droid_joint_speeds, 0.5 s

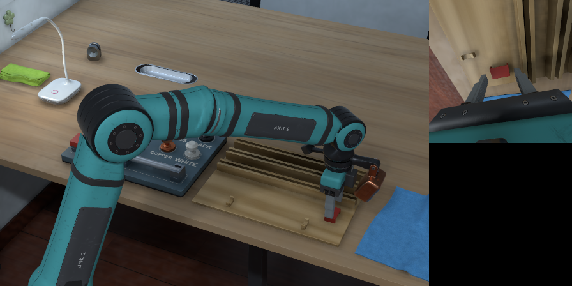R joints 48 16 97 0 67 51, 552 -548 797, 0 0 -100, 99 -16 0, 58. Camera -801 -661 1935, 78 24 -58, 28 -96 -2

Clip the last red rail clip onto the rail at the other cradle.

[0.00, 0.02, 0.03, 0.00, -0.05, 0.00, 0.47]
